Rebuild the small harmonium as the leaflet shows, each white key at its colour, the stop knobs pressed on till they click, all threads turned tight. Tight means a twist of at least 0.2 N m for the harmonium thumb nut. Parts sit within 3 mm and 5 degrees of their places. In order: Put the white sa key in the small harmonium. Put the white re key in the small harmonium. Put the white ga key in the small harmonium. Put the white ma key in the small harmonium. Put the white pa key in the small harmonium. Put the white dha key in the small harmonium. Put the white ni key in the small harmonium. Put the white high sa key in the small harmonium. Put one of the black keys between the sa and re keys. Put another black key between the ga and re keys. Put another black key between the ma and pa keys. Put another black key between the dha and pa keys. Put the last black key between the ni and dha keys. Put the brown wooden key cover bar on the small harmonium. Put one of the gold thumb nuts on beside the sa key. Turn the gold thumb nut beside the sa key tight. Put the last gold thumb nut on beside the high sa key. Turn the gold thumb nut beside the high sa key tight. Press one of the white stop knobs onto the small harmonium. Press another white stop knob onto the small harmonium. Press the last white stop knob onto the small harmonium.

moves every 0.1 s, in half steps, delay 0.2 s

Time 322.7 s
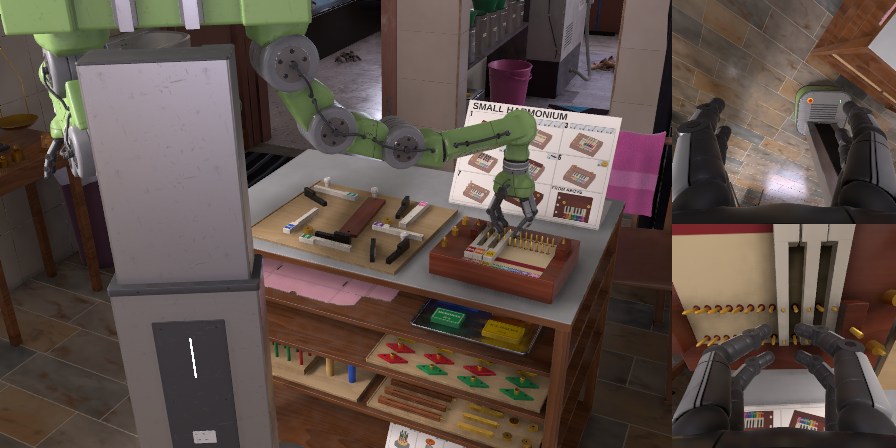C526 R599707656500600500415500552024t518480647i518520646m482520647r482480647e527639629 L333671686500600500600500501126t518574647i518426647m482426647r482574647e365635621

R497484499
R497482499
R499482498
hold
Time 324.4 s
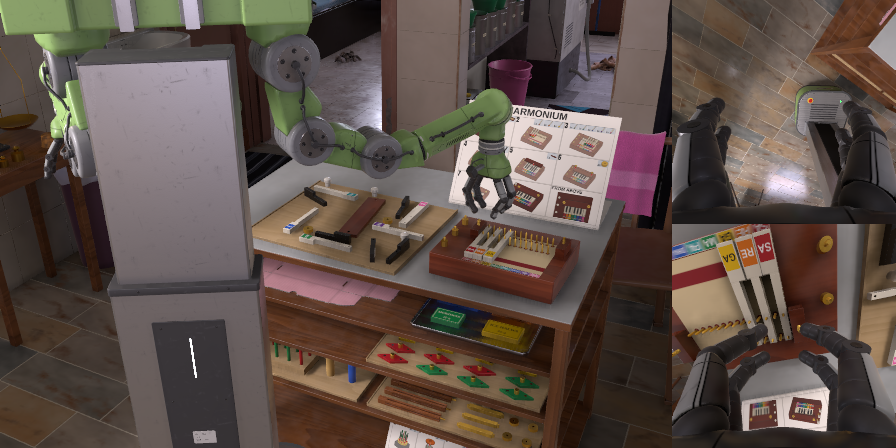C526 R582695660501600500429501570035t518475647i518526646m482526647r482474647e512645627 L333671686500600500600500501126t518574647i518426647m482426647r482574647e365635621

R379518520499548503500
R381522519499548503500
R382526521499546503500
R380528522499546503500
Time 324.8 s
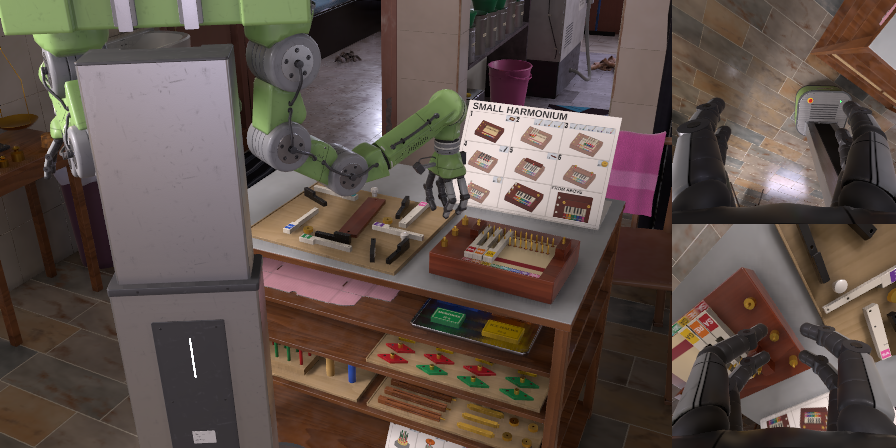C526 R557696665501600500457501590035t518475647i518526646m482526647r482474647e494652623 L333671686500600500600500501126t518574647i518426647m482426647r482574647e365635621

R379532520501548502500
R381534519502548503500
R381534519502548503500
R382532521499548503500
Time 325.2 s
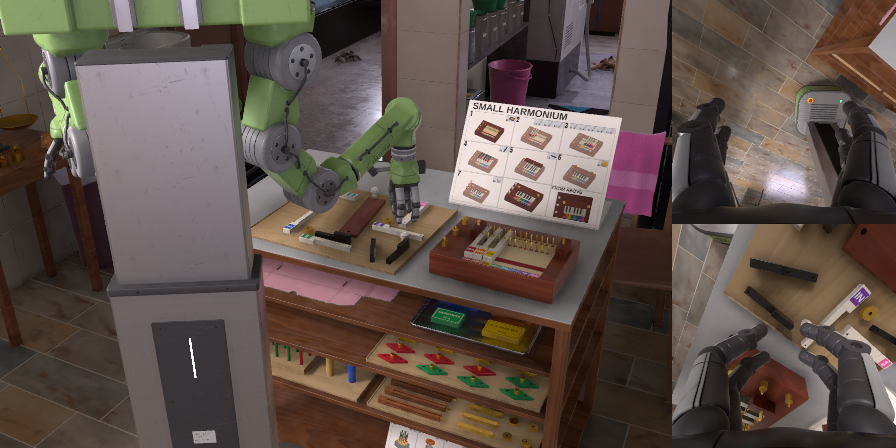C526 R532702670502600500490501600035t518475647i518526646m482526647r482474647e479659617 L333672686500600500600500501126t518574647i518426647m482426647r482574647e365635621

R382530521499548503500
R383528520501546502500
R392526518501542502500
R407522516502538503500
